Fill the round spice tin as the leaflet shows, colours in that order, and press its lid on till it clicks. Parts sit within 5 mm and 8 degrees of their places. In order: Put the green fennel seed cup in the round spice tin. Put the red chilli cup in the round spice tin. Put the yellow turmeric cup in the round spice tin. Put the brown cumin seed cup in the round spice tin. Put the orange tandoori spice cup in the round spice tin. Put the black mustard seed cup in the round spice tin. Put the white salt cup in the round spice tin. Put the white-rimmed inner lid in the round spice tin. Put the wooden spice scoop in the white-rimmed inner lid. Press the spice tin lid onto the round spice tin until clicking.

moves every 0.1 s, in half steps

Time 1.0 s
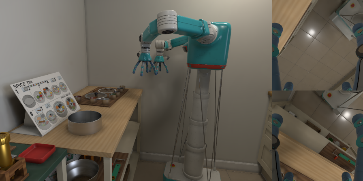C515 R546564642500600499471500404126t500427623i572500623m500572623r428500623e572513710 L513554556500600500529500596126t500573623i573500623m500427623r427500623e535482490

R502498500 L502498500
R502502500 L502502500
R502512500e500518500 L502512498e502528496
R502524498e500534498 L502524498e503552494
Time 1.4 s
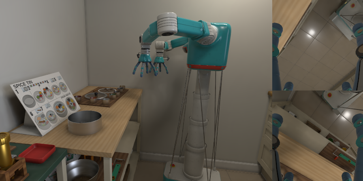C515 R546567642500600500471500404126t500427623i572500623m500572623r428500623e572514710 L513556556500600499528500596126t500573623i573500623m500427623r427500623e535484490

R502536498e502546498 L502536498e503564494
R500546498e502548498 L500546500e500564498
R502550500e502552498 L502550500e500566498
R502544500e502548500 L502542500e500560498
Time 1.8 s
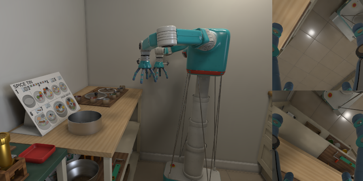C515 R546577642500600499471500404126t500427623i572500623m500572623r428500623e573524710 L513566556501600499528500596126t500573623i573500623m500427623r427500623e535498489

R502538500e500544500 L502538500e502552498
R502538498e500544500 L502540500e500554498
R502540500e500546500 L502540500e502554498
R500542500e500548500 L500540500e502556498
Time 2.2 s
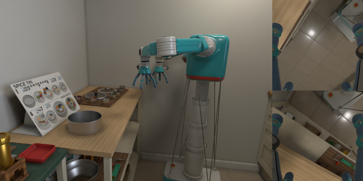C515 R546586642500600499471500404126t500427623i572500623m500572623r428500623e573534710 L513576556500600499529500596126t500573623i573500623m500427623r427500623e536510489

R500542500e500548500 L502544500e502558498
R502542498e500548500 L502544500e502558498
R502540498e500548500 L502542498e502556498
R502538500e500546500 L502536500e502554498
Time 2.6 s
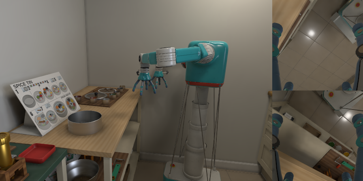C515 R546596642500600499471499404126t500427623i572500623m500572623r428500623e573545709 L513586556500600499529501596126t500573623i573500623m500427623r427500623e536522489

R502528500e498540500 L502528500e502550498
R502514500e498526500 L502516500e502538498
Le500518500
R500498500
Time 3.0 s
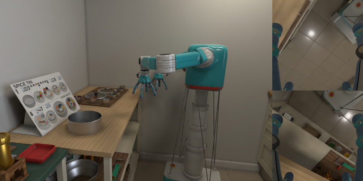C515 R546599642500600499471499404126t500427623i572500623m500572623r428500623e573551710 L513589556500600499529501596126t500573623i573500623m500427623r427500623e536530489

hold
hold
hold
B500500502
B500500508
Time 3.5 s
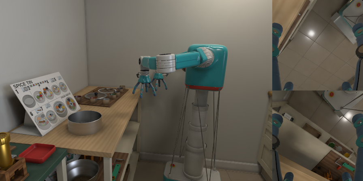C515 R546599642500600499471500404126t500427623i572500623m500572623r428500623e573551710 L513589556500600499528501596126t500573623i573500623m500427623r427500623e536530489

B501500519
L502496498 B501500530
L502496496 B501501539
R502498498 B501503547
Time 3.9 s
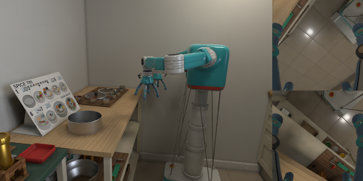C515 R543599635500600499480499402126t500427623i572500623m500572623r428500623e564551706 L518588547500600499519501598126t500573623i573500623m500427623r427500623e545530483

B501504555
B502505562
R501498498 L502498499 B502507566
B503510569
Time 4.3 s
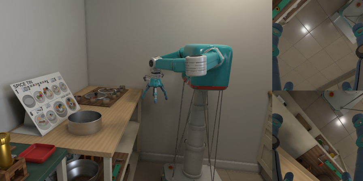C515 R538599623500600499497499400126t500427623i572500623m500572623r428500623e546551695 L529589531500600499503501600126t500573623i573500623m500427623r427500623e568530472

B503512573
B502514574
L500498500 B502517573
B503520576
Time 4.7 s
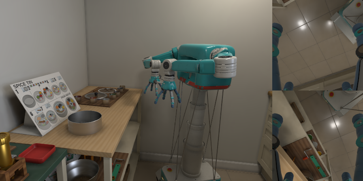C515 R535599603500600500522499403126t500427623i572500623m500572623r428500623e526551677 L549588512501600500477501597126t500573623i573500623m500427623r427500623e599530465

B504522575
B505525572
L503498500 B507527566
B507530555
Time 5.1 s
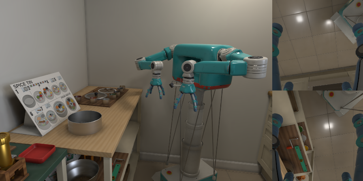C515 R536599583500600500545499411126t500427623i572500623m500572623r428500623e510551653 L573589498501600500454501589126t500573623i573500623m500427623r427500623e632530465

B506532542
L497498503 B505533535
L500496503 B505535531
B504536522
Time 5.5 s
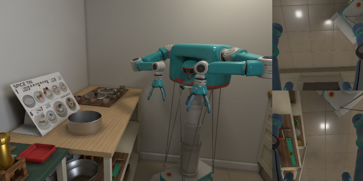C515 R538599572500600500557500418126t500427623i572500623m500572623r428500623e501551636 L585589493501600500442501582126t500573623i573500623m500427623r427500623e651530469

B503538510
B502538506
L503496505
hold
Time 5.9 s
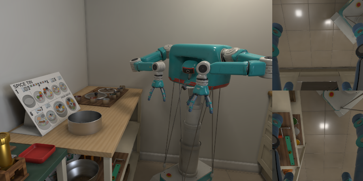C515 R538599571500600500558500419126t500427623i572500623m500572623r428500623e500551633 L586589493501600500441500581126t500573623i573500623m500427623r427500623e653530470

hold
hold
hold
L503496501
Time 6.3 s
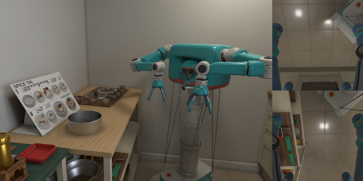C515 R537599571501600500558500418126t500427623i572500623m500572623r428500623e500551633 L585589492501600500442501581126t500573623i573500623m500427623r427500623e653530470

hold
hold
B500500500
E488498
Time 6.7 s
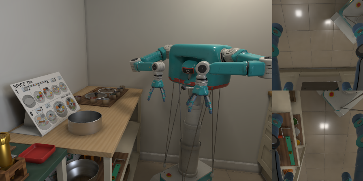C515 R537599571501600500558500418126t500427623i572500623m500572623r428500623e500551633 L585589492501600500442500581126t500573623i573500623m500427623r427500623e653530470

E463492
E430485
E398479
E373474
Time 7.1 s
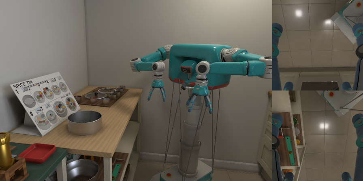C515 R537599571501600500558500418126t500427623i572500623m500572623r428500623e500551633 L585589492501600500442501581126t500573623i573500623m500427623r427500623e653530470

E358471
E355470
E364472
E386476
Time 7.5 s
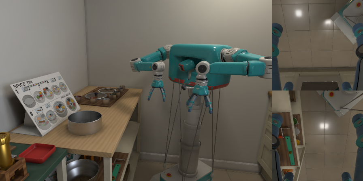C515 R537599571501600500558500418126t500427623i572500623m500572623r428500623e500551633 L585589492501600500442501581126t500573623i573500623m500427623r427500623e653530470

E418483
E453490
hold
hold
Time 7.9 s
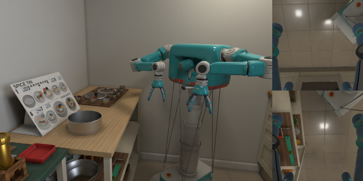C515 R537599571501600500558500418126t500427623i572500623m500572623r428500623e500551633 L585589492501600500442501581126t500573623i573500623m500427623r427500623e653530470

hold
hold
hold
hold
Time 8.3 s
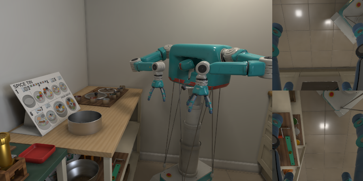C515 R537599571501600500558500418126t500427623i572500623m500572623r428500623e500551633 L585589492501600500442501581126t500573623i573500623m500427623r427500623e653530470

R482496516t500506500i494500500m500494500r506500500
R460496531t500512500i488500500m500488500r512500500
R447496541500502500500t500511500i489500500m500489500r511500500
R443496544t500509499i490500499m500490499r510500499
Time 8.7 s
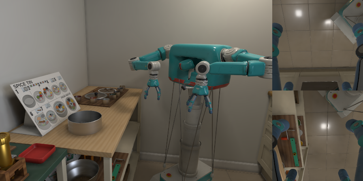C515 R528599577501600500557499418109t500439623i561500624m500561624r439500624e497549641 L585589492501600500442501581126t500573623i573500623m500427623r427500623e653530470

R439496546500502500500t500506499i490500499m500490499r510500499
R439496546t500505500i489500500m500489500r511500500
R439496546500502500500t500505500i488500500m500488500r512500500
R439496546t500506500i488500500m500487500r512500500
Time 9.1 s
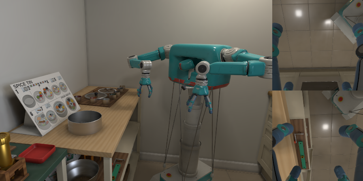C515 R515598587501600499556499417089t500446623i548500623m500548623r452500623e493547655 L585589492501600500442501581126t500573623i573500623m500427623r427500623e653530470

R439496546502502500500t500508500i488500500m500488500r512500500
R439496544t500509500i488500500m500488500r512500500
R439494544500502502500t500509500i488500500m500488500r512500500
R439494546500504502500t500508500i488500500m500488500r512500500
